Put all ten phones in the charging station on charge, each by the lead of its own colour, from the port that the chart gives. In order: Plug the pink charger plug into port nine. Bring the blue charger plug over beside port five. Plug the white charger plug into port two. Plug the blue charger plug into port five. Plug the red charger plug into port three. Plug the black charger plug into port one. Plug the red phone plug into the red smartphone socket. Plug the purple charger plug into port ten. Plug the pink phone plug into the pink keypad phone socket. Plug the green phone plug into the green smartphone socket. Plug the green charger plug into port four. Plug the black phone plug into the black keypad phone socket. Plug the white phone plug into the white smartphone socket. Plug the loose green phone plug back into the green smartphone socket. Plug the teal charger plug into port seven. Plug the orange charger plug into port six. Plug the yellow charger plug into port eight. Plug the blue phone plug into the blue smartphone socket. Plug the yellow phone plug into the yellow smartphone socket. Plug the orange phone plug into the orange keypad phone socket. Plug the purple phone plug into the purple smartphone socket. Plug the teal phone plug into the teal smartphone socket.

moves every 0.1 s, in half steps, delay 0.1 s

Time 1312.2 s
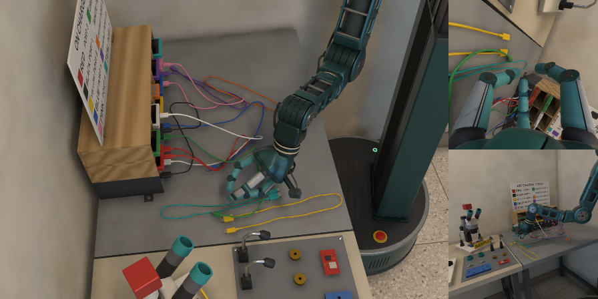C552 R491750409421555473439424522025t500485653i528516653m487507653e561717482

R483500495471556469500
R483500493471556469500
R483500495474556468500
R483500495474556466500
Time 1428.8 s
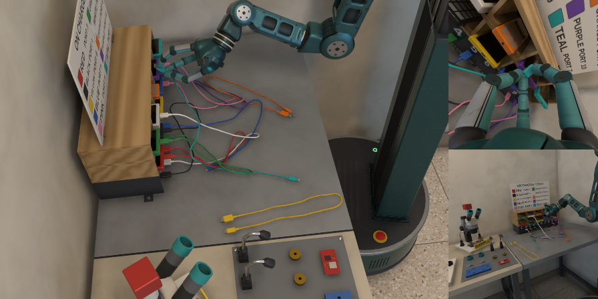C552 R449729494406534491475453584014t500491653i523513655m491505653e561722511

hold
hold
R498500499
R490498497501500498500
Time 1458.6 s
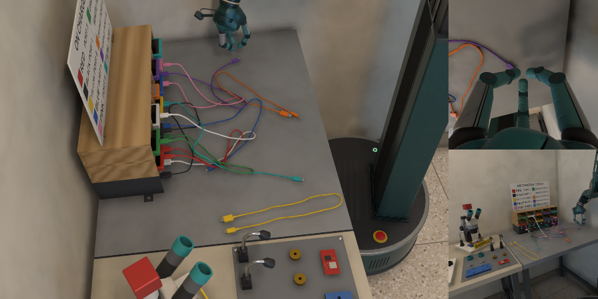C552 R492757552509599511562486577012t500486653i512507652m488507653e552680526

R500498500
Re498488501
R500498500
hold
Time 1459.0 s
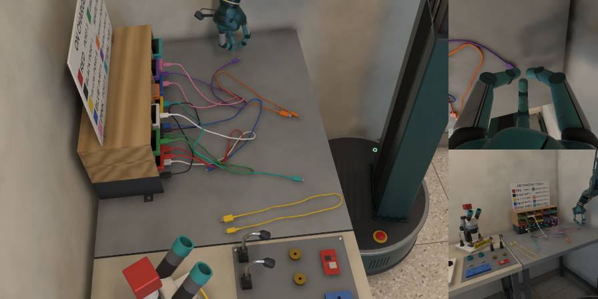C552 R492757552509599511562486577012t500486653i512507652m488507653e551677527

hold
hold
R505480491507492506500
R509462482513482512500
R517464468521464514500
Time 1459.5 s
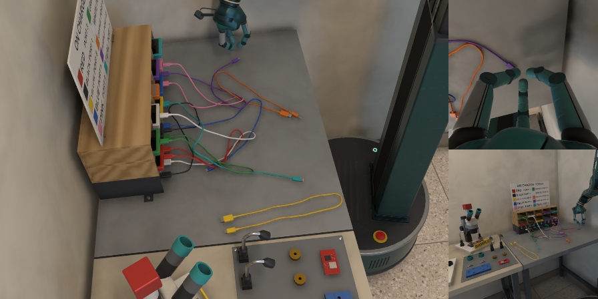C552 R493753550504599516558485580012t500486653i512507652m488507653e557680523

R522478458527450514500
R523490455530442511500
R521496456529438506500
R520498460526436503500
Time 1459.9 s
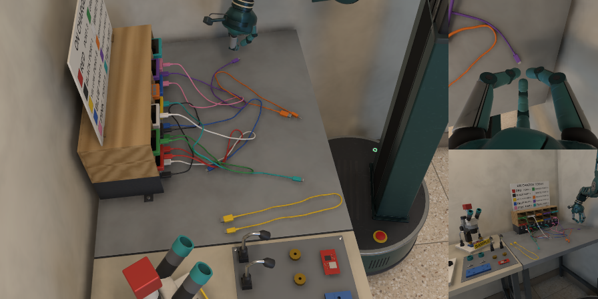C552 R496750543488594532530473591012t500486653i512507652m488507653e570683514

R519500462524436503500
R519500464523438500500
R519500464523436498500
R518502466521436498500
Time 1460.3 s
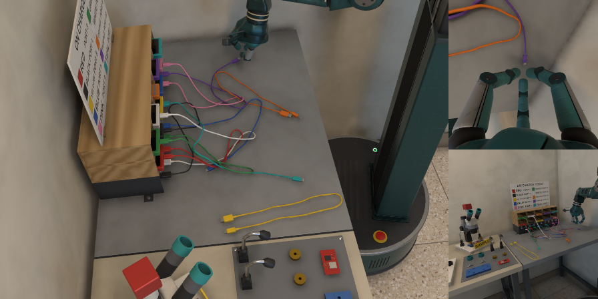C552 R500750534468586539482454587012t500486653i513507652m488507653e579684510

R519502468519436497500
R517502468520436495500
R517502468518436495500
R517500469516436494500
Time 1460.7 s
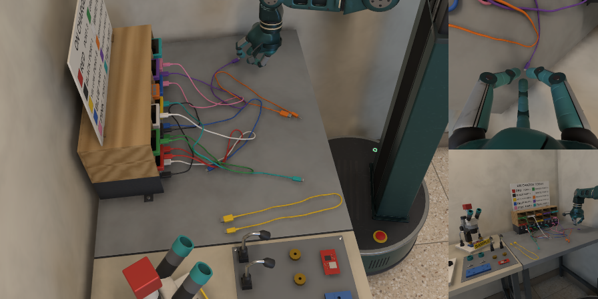C552 R504750527453582532444444561012t500486653i512507652m488507653e585683509

R515500469517434492500
R515502469517434490500
R515500469515436490500
R515500469515436490500
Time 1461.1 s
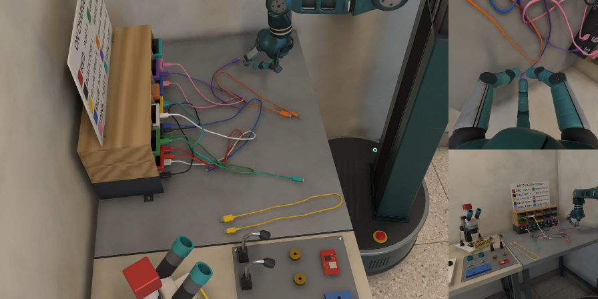C552 R506750521446582519422443526012t500486653i512507652m488507653e589683509

R515500469513434489500
R515500469514434487500
R513500468512436487500
R513500468513436485500
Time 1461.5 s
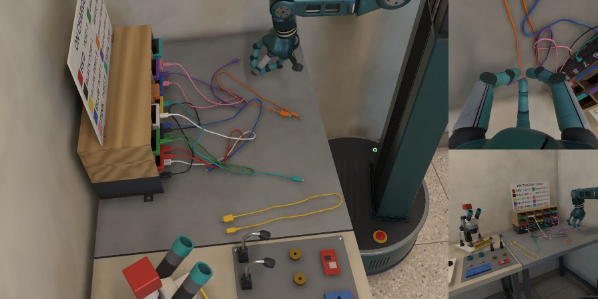C552 R510750514448586502416450480012t500486653i512507652m488507653e590683510

R514500466513436485500
R514500466513436483500
R514500466514436481500
R512500464512436480500
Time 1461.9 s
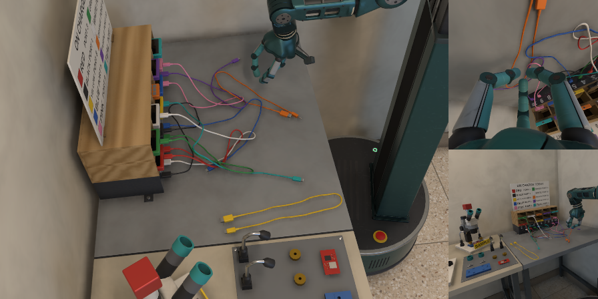C552 R513750506462592488430463439012t500486653i512507652m488507653e587683511

R513502462512436480500
R515502463512436479500
R515502461515438477500
R516502459515438475500
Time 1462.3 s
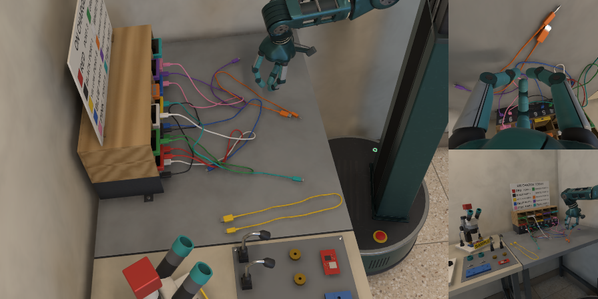C552 R517751498483597484462479410012t500486653i513507652m488507653e581684511

R516504457513440475500
R516512457513448477500
R515518463512460480500
R508514477508478488500
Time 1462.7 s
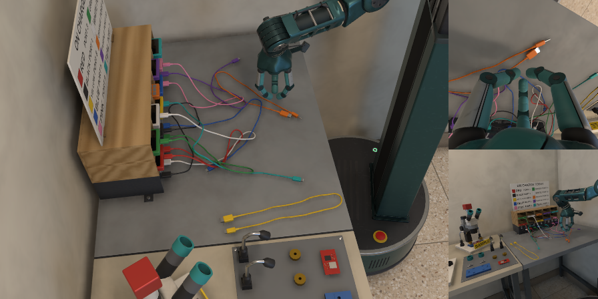C552 R521753490506600493499493400012t500486653i513507652m488507653e574683507

hold
R500500500500498500500
hold
Rt500498500i505503500
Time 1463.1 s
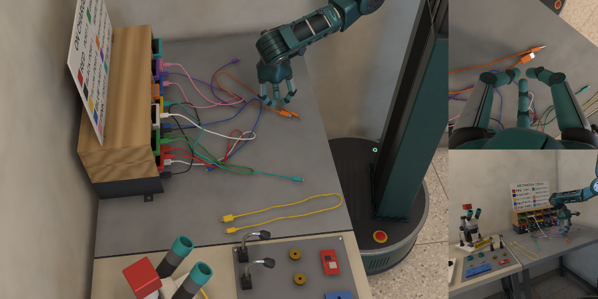C552 R522754488510599496506495400012t500486653i512507652m488507653e573683506

hold
Rt500499500
Ri505503500
Ri506503500
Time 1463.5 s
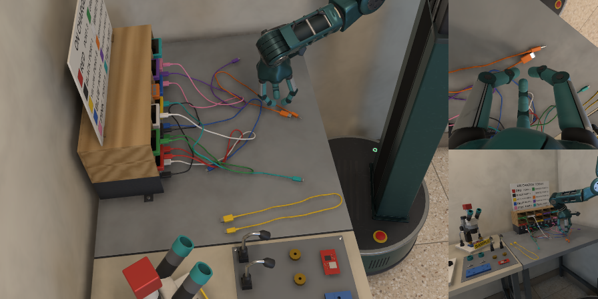C552 R522754488510599495506495400017t500484653i517510652m488507653e573683506

Ri506503500
Ri507504501
hold
hold
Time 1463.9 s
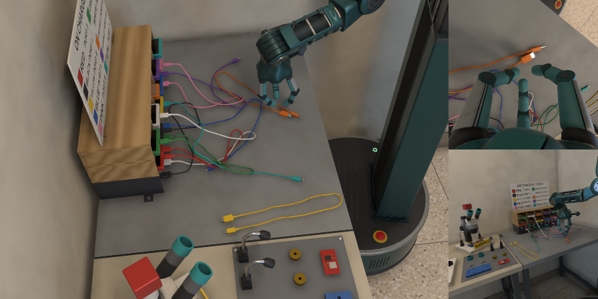C552 R522754488510599495506495400023t500484653i525515653m488507653e573683506

Ri502501500
hold
hold
R504516501496502499500
R507534504492504500500
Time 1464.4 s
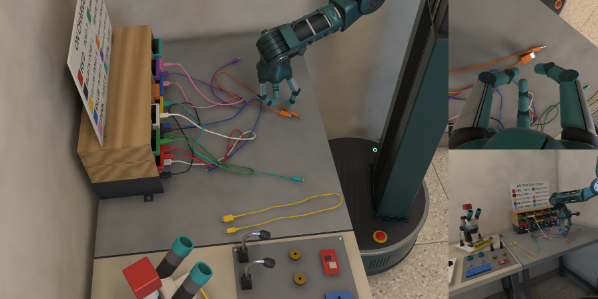C552 R522755488510599494505494400024t500484653i527516653m488507653e573683506

R510542507490504499500
R509540507491504502500
R507532504500502508500
R504524501506500514500
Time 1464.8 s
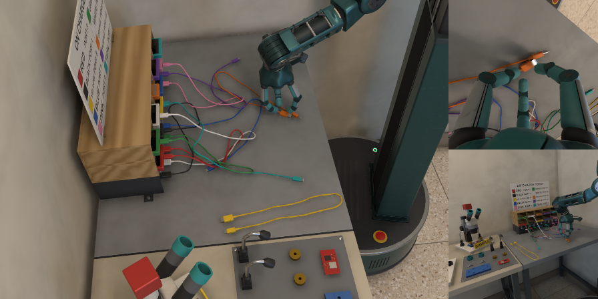C552 R524763489508599489503489401024t500484653i527516653m488507653e575684508

R502516499507500512500
R501512498
R500508500
R499508502i499499500
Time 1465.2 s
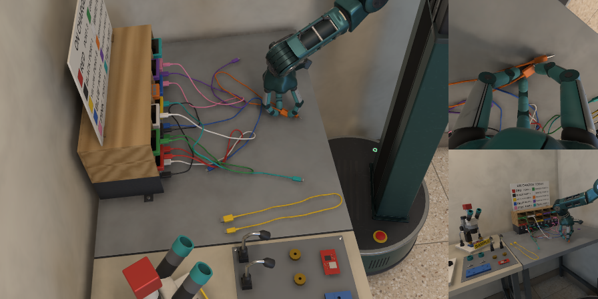C552 R524766489502600492503492400025t500484653i527516652m488507653e575684508

hold
hold
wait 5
R499506502501500502500
R500506500503500505500
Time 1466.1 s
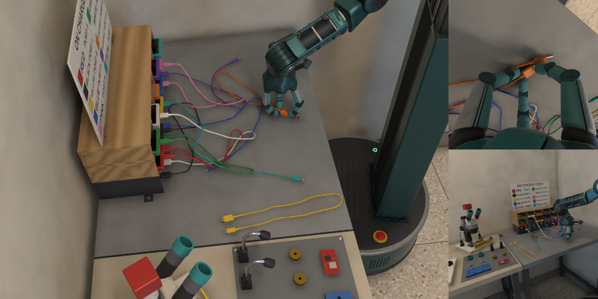C552 R524766489503600492503492400025t500484653i527516652m488507653e575684508

hold
R499506502
hold
hold
hold
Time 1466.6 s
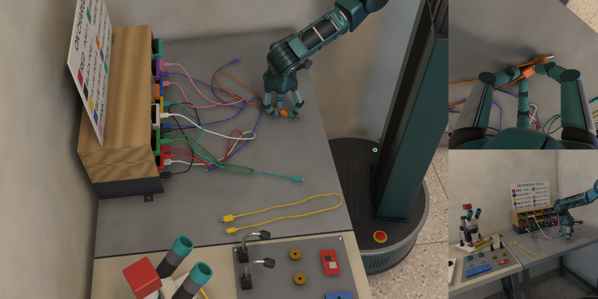C552 R524766489501600493503493400025t500484653i527516651m488507653e576684508

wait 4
Rt500508500m505497500
hold
hold
Rt500505498i499500500
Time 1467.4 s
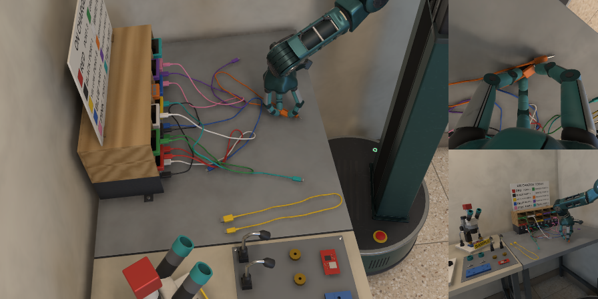C552 R524766489501600493503493400019t500489654i528516652m491505653e576684508

Rt500507497m504498498
Rt500509495m506497497
R500506500t500510495m507496496
Rt500511494m509495495
Rt500512494m510494495
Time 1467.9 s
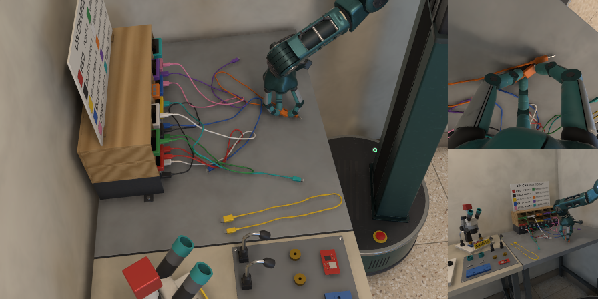C552 R524766489501600493503493400018t500491653i528516651m491505653e576684508

hold
hold
R500498500501500498500
R500490500497500495500
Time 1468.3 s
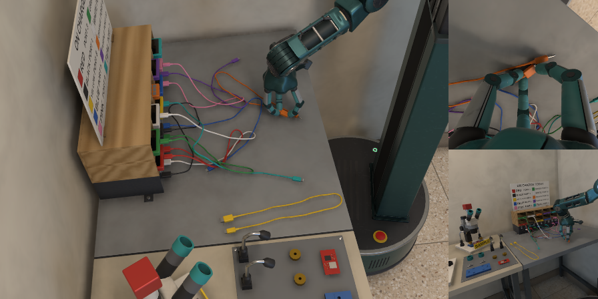C552 R524766489502600493503493400017t500491653i528516651m491505653e576684508

R498480501493500488500t500501500m502499499
R497474503490498483500m503498498
R498480501493498488500m505497497
Rt500503498m507496496
